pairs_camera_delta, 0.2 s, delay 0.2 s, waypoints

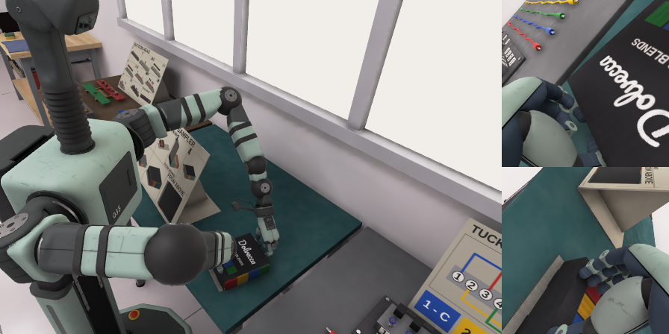R -101 274 939, 10 76 65, -41 -56 72, 58, tips 12 3 105, 17 74 105, 3 74 105, -11 75 102. L 33 266 1017, -20 84 50, -49 -53 69, 9, tips 14 -24 90, 15 -55 92, 5 -37 62, -8 -34 56. Base. Camera 1689, 6 -81 -59

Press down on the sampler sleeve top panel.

R: position x=-7 y=+0 z=-12 rotation rx=-0.9 ry=-0.1 rz=+0.1 grip=-1 thumb thumb_x=+0 thumb_y=+2 thumb_z=+0 index index_x=+0 index_y=+1 index_z=+1 middle middle_x=+0 middle_y=+0 middle_z=+0 ring ring_x=+0 ring_y=+0 ring_z=+0 | L: position x=+1 y=+0 z=+0 rotation rx=+0.0 ry=+0.1 rz=-0.2 grip=-1 thumb thumb_x=+0 thumb_y=+0 thumb_z=+0 index index_x=+0 index_y=+0 index_z=-1 middle middle_x=+0 middle_y=+0 middle_z=+1 ring ring_x=+0 ring_y=+0 ring_z=+1 | base forward=+0 left=+0 turn_left=+0.0
